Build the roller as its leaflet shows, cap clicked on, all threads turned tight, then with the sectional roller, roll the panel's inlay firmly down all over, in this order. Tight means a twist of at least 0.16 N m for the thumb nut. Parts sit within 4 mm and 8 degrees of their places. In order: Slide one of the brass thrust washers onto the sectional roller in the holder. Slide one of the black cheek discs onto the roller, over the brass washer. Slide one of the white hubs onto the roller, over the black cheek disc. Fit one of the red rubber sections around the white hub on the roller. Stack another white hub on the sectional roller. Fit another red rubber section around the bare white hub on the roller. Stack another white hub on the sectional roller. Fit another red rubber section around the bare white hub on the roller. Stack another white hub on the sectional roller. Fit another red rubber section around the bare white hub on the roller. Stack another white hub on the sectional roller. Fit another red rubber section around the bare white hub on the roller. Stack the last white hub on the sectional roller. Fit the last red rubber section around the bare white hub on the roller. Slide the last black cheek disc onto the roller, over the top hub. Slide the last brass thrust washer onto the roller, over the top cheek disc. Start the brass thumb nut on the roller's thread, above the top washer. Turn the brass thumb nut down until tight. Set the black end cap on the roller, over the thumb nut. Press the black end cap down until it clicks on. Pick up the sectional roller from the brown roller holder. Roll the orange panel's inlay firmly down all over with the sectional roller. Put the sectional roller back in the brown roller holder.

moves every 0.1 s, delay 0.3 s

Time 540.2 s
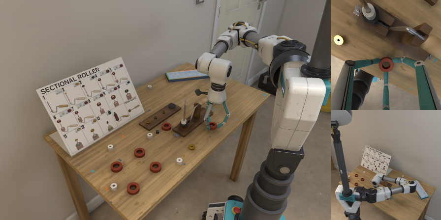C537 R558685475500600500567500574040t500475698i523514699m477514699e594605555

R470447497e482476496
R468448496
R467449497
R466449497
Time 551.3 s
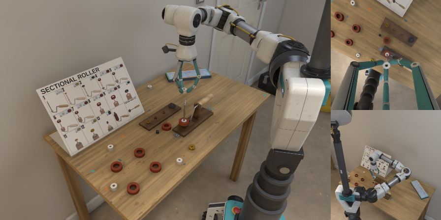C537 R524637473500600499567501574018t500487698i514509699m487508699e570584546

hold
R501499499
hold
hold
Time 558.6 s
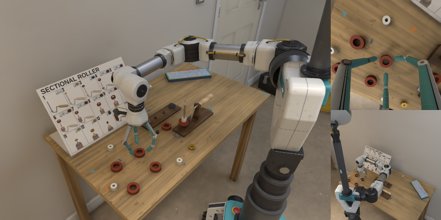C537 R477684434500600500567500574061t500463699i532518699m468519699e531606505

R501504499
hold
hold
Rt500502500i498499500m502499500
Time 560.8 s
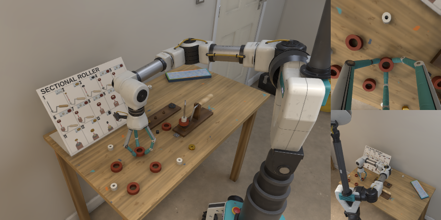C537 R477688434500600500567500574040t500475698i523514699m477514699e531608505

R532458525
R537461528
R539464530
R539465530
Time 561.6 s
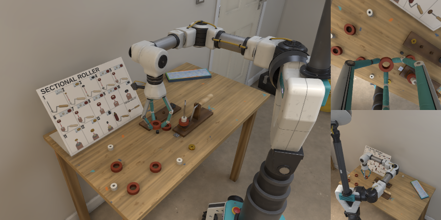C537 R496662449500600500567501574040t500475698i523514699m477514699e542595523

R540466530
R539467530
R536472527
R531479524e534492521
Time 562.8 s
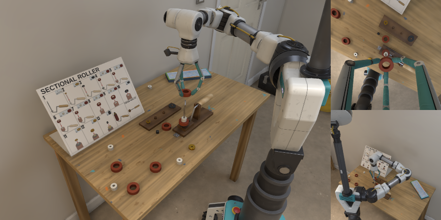C537 R525640473500600500567500574040t500475698i523514699m477514699e571586546

R500504497
R499510496
R499518496
R499522497
R501527499
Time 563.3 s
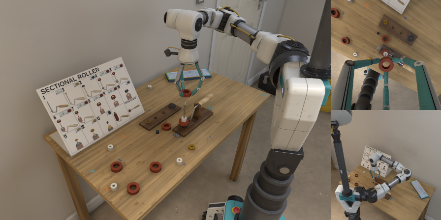C537 R525641474500600500567500574040t500475698i523514699m477514699e571586546

R501531499
R501536499
R501540498
R501539498e506516503
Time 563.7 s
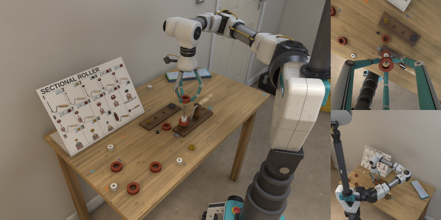C537 R525648473501600500567500574040t500475698i523514699m477514699e571590547

R501537499e506514503
R500531499
R501527499
R500520499
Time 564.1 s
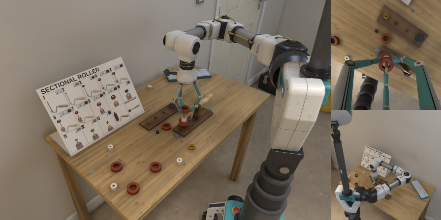C537 R525663473501600500567499574040t500475698i523513699m477514699e571596547

R501516499
R501511499
R500507499t500515496i476486491m523487492
Rt500505499i492495498m508495498
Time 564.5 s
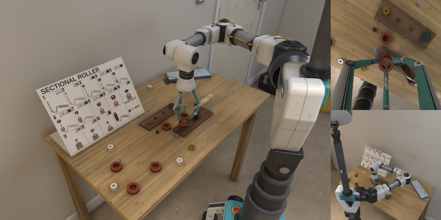C537 R525672473501600500567500574040t500475698i523514699m477514699e572600547

Rt500499500i501500500m499500500
Rt500499500i501501500m499501500
Rt500498500i501501500m499501500
Rt500498500i502501500m499501500
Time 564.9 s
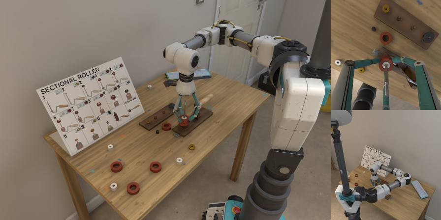C537 R525675473501600500567500574041t500474698i524514699m477514699e572601547

Rt500496500i503502500m497502500
Rt500498500
Rt500498500i503501500m497501500
Rt500498501
Rt500497501m498500500
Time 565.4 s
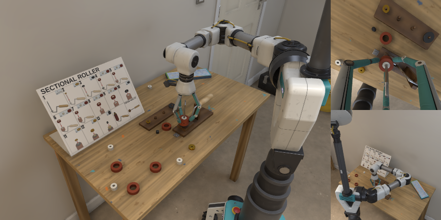C537 R525675473500600500567500574046t500471698i526515699m475516699e572601547

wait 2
R501489498t500499500
R501477498
R501461498i500501500
R501451499t500502500i498499500m502499500
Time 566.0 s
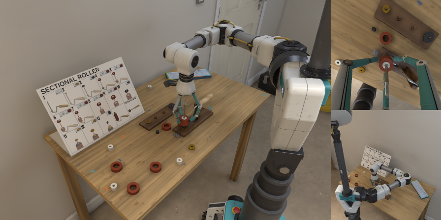C537 R525675473500600500567500574055t500467699i529517699m471517699e572601547

R501441499t500504500i496498500m503498500
R500438495t500504500e496472497
R498449480t500504500i496498500m503498500e483475490
R496467463t500504500i497498500m503498500e469481481
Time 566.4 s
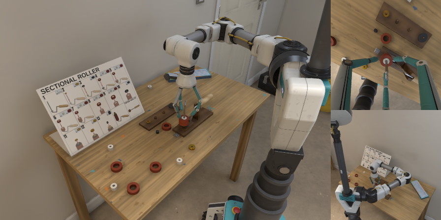C537 R525665473500600500567500574055t500466699i529517699m471517699e572597547

R494494448m503498500e457493472
R493513442t500503499i495497499m504498499
R493526439t500510498i486492496m513493497
R493530439t500501500i498499500m501499500
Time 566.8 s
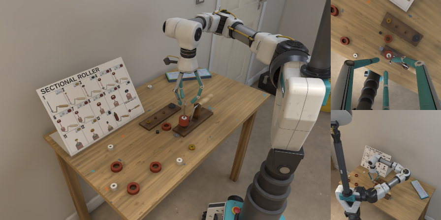C537 R524647468500600500567500574044t500472699i524514699m475515699e566588544

R494532439t500506499i494496499m507496499
R494533441500500501500t500494502i508505503m493504503
R495539445
R495544453
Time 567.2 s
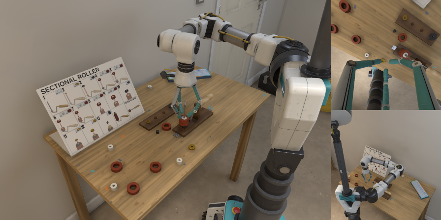C537 R522653448501600501567499574025t500479698i514508697m484509697e549590530

R497546466m498501500
R498543478e491522485
R500534489
R500526495
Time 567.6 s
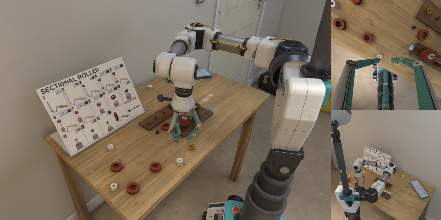C537 R520665431501600501567499574038t500474700i521512700m478513700e536597515

R500515498
R501509499
R501504499
hold
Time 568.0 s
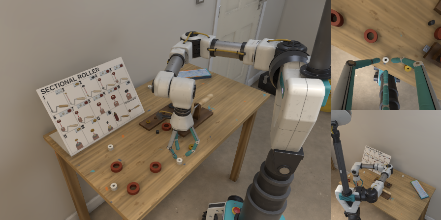C537 R519680423500600501567499574040t500473700i522513700m477513700e533603510

hold
hold
R500503499
R500507499
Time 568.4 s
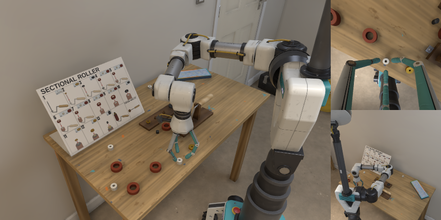C537 R519683423500600500567500574040t500473700i522513700m477513700e533605510

R500512500
R500514499
R501514499
R501512499
R501508499
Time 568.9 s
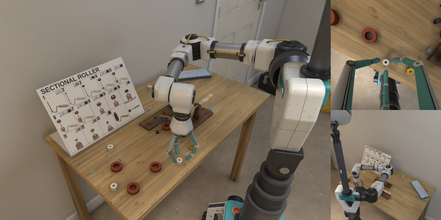C537 R519684423500600500567500574040t500473700i522513700m477513700e533606510

R500505499
R500502499
hold
hold
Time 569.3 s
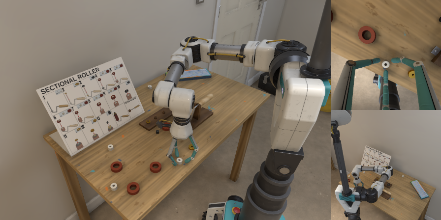C537 R519690423500600500567500574040t500473700i522513700m477513700e534608510

Rt500506500i494497500m505497500
Rt500512500i490494500m510494500
Rt500513500i489493500m511494500
Rt500503499i496497499m503498499
Rt500510496i487492494m513493495
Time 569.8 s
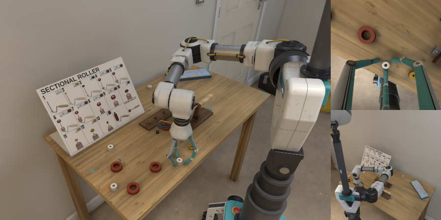C537 R519690423500600500567500574038t500475700i521513700m478513700e534609510

Rt500519492i476486488m524486489
Rt500525490i469483485m531483486
hold
Rt500522492m530482486
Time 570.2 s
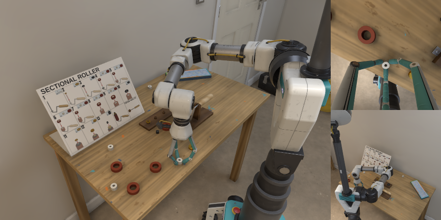C537 R519690423500600500567500574022t500483700i514508700m484509700e534609510

Rm530482485
hold
hold
R501493499
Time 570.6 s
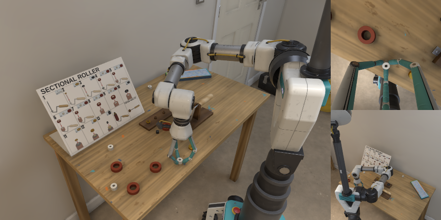C537 R519690423500600500567500574018t500486698i512508699m486509699e534609510

R501485500
R501474502
R502466507
R503458516499500500500
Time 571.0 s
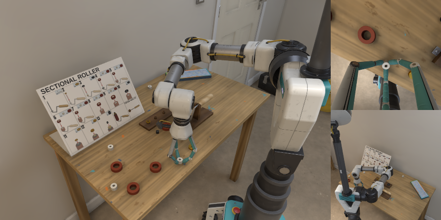C537 R519689423500600500567500574018t500486698i512508699m485508699e534609510

R505452527
R506451536
R507452541
R507454543
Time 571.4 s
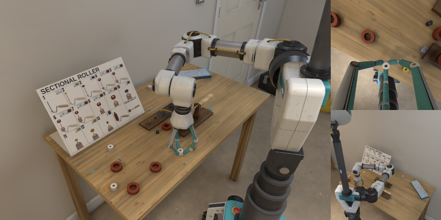C537 R519678427500600500567500574018t500486698i512508699m485508699e535603513

R507455544
R507455545
R507455545e538478532
R507456545i471482486m531483485
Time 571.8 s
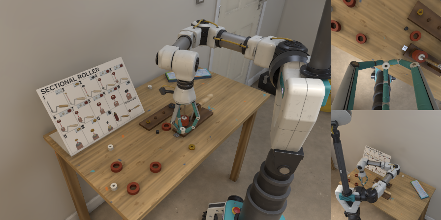C537 R521663439500600499567501574018t500486698i512508699m485508699e544595526

R507457544
R507464541
R506471536
R504481529
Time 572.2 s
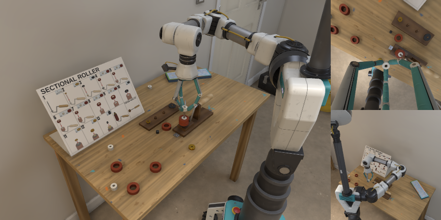C537 R523648456500600499567501574018t500486698i512508699m486508699e557587537

R503489521
R502495513
R502497507
R501498503t500521493i470483485m531482485
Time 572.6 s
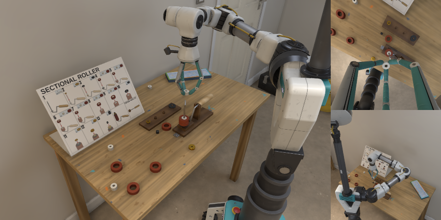C537 R525637470500600499567501574018t500486698i513508699m486509699e568584544

R501499501
hold
hold
hold
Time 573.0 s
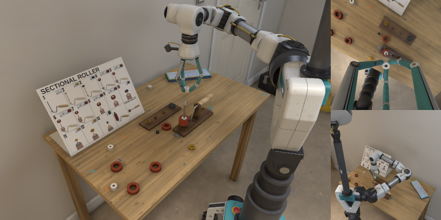C537 R525636473500600499567501574018t500486698i513508699m486509699e571584546

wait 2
R500505498
R499513497501500500500
R499520498
R500523498
R500520499
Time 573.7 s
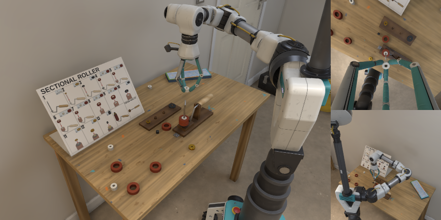C537 R525636474500600499567500574018t500486698i513508699m486508699e571584546

R501516499
R500512499
R501509498t500521493i469484486m531481485e505502503
R501509498
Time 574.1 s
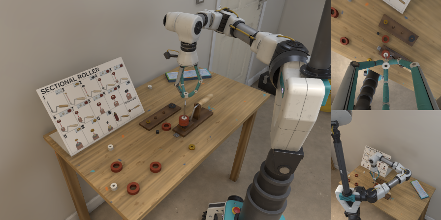C537 R525644473500600500567500574018t500486698i513508699m486508699e571588546

R501510498
R500512499
R500515499
R501519499i471483485m532483484
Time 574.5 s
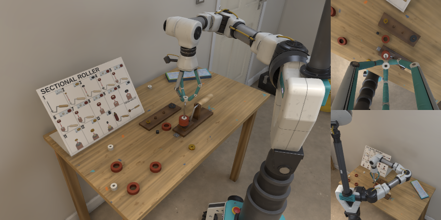C537 R525648473500600500567500574018t500485698i512508699m486508699e571589547

R501525499
R501532499
R500537498
R500535498
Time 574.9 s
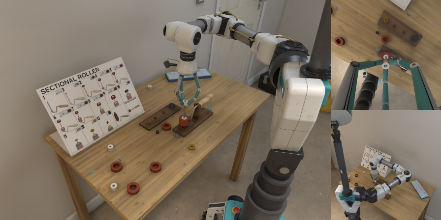C537 R525653473500600500567500574018t500485698i512508699m485507699e572591547

R500529498
R500519498
R500511499t500516494i478487490m524487489
Rt500505498i492495497m509495497
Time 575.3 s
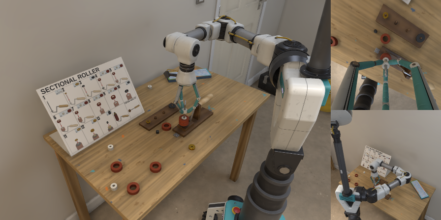C537 R525665473500600500567500574018t500485698i512508699m485508699e572597547

Rt500499500i501500500m499500500
Rt500499500i501500500m499500500
R501499498t500498500i501501500m499501500
Rt500498500i501501500m499501500
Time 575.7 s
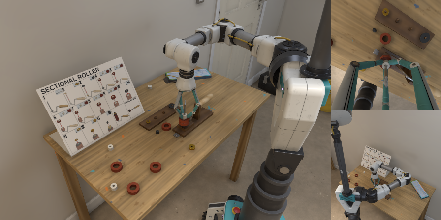C537 R525671473500600500567500574018t500485698i512508699m485508699e572600547

Rt500494500i506503500m496503500
Rt500494501i507503500m495503500
Rm497502500
Ri502500500
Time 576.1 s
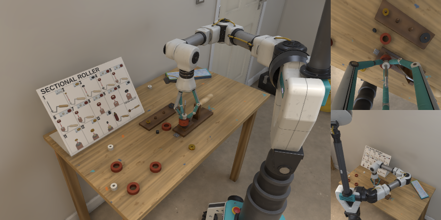C537 R525671473500600500567500574024t500483699i514510699m483510699e572600547

Rt500499500
Rt500499500
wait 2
R500489499
R500477499
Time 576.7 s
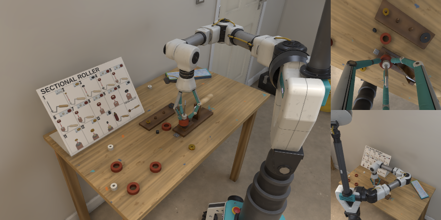C537 R525671473500600500567500574036t500476699i521512699m479512699e572600547

R500462499e503482502
R500454497t500497500i503502500m498501500e500478500
R496451488t500491500i508504500m493504500
R490456477t500487500i511506500m489506500
R482478463
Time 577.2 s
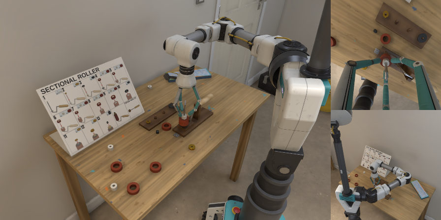C537 R525665473500600500567500574036t500476699i521512699m479512699e572597547

R477502454m495503500
R475522448
R474529447
R474530447e459512463
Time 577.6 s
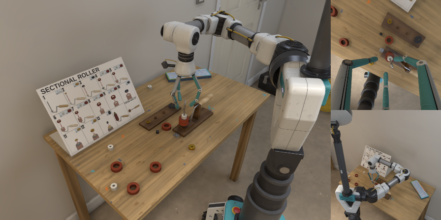C537 R522651469500600500567500574055t500465699i529517699m471517699e565590543

R474530447
R474529447
R475530447
R474530448
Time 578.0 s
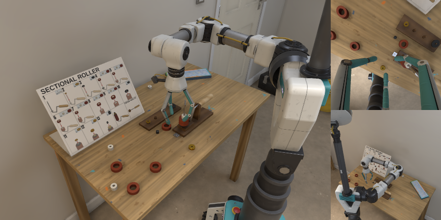C537 R513659450501600500567499574061t500463699i532518699m468518699e548593530

R475529449
R478527455
R482524462
R487520472
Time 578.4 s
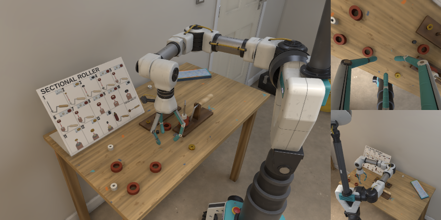C537 R503670432501600501567499574061t500463699i532518699m468518699e535598514

R492516481
R496511490
R498507495
hold
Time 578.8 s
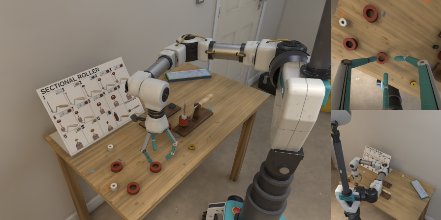C537 R497678419501600501567499574061t500463699i532518699m468518699e528603500

R500501498
hold
hold
hold
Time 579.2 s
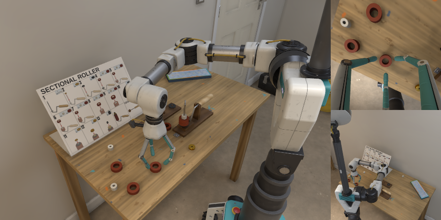C537 R495682415500600500567500574061t500463699i532518699m468518699e527605498

R501505499
R501511499
R501517499
R500517498
R501514498
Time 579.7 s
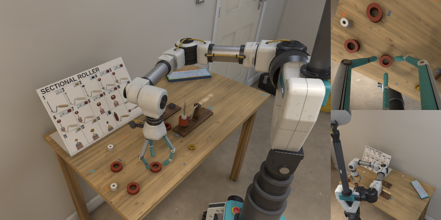C537 R495684415500600500567500574061t500463699i532518699m468518699e527605498

R501509499
hold
hold
hold
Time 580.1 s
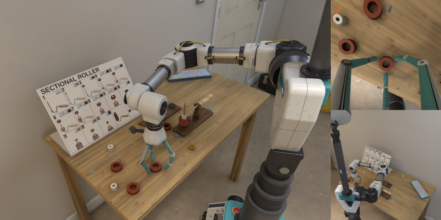C537 R495689415500600500567500574061t500463699i532518699m468518699e527609497

Rt500505500i495498500m505497500
Rt500511500i490495500m509495500
Rt500512500i490494500m510494500
Rt500501500i499499500m502499500
Rt500507498i491494497m510495497
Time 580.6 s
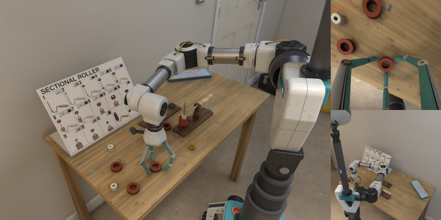C537 R495690415500600500567500574061t500463699i532518699m468518699e527609497

Rt500517495i479487493m521488493
Rt500526492i469482488m531482488
hold
Rt500523493
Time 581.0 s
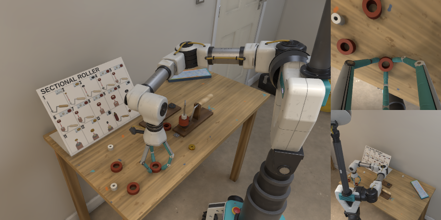C537 R495690415500600500567500574044t500471699i524514699m476514699e527609497

Ri470482488
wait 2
R501493499
R501486499
R502475502
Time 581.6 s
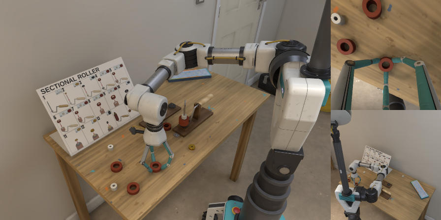C537 R495690415500600500567500574040t500474698i523514699m477513699e527609497

R505467507
R511461518
R516458528
R521459538
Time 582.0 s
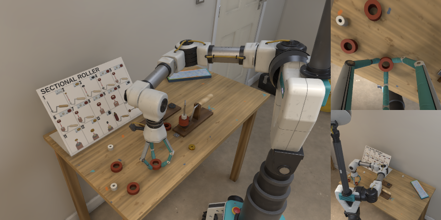C537 R495686415500600500567500574040t500474698i523514699m477513699e527607498

R523462543500500500500
R525464545
R525465545
R525465545
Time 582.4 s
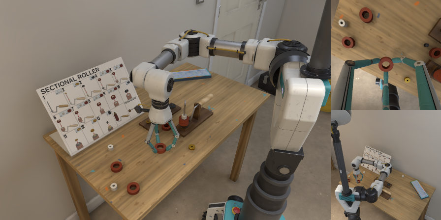C537 R500671426500600500567500574040t500474698i523514699m477513699e531600507

R525465545e534482539
R525465545e538483540
R525465544e540484538
R526466545
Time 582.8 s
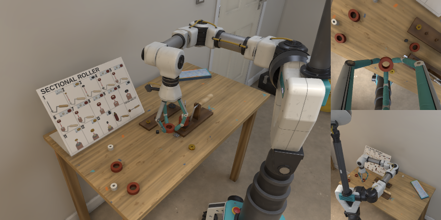C537 R509659442499600499567501574040t500474698i523514699m477513699e541594522

R525467544
R523473541
R520478535
R516486527
